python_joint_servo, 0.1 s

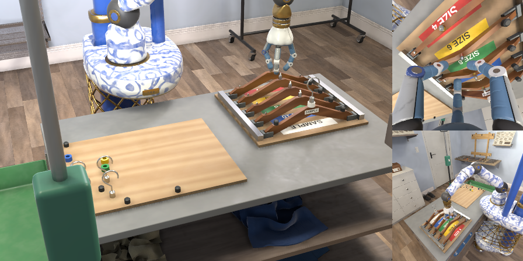R joints -42 46 32 83 -29 61 55, 315 469 140, 3 -4 -100, 89 45 1, 42, tips 0 -29 146, 25 15 146, -25 14 146. Torso joints 480. Base. Camera 1873 -360 921, -82 28 -51, 33 94 -2
arm.servo_j([-0.735, 0.808, 0.567, 1.443, -0.511, 1.062, 0.958])
arm.gripper.move(0.042)
arm.move_thumb(0.000, -0.029, 0.146)
arm.move_index(0.025, 0.015, 0.146)
arm.move_middle(-0.025, 0.014, 0.146)
torso.move(0.480)
base.move(0.000, 0.000, 0.000)

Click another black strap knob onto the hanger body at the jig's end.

arm.servo_j([-0.642, 0.717, 0.547, 1.610, -0.479, 0.975, 0.993])
arm.gripper.move(0.036)
arm.move_thumb(0.000, -0.028, 0.146)
arm.move_index(0.024, 0.014, 0.146)
arm.move_middle(-0.024, 0.014, 0.146)
